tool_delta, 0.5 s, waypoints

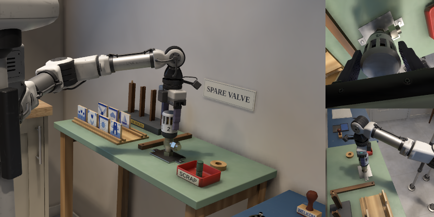R 51 400 1308, 0 100 -1, 46 -1 -89, 68. Camera 521, 2 26 97, 100 -6 0

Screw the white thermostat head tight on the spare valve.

R500500500500500371500
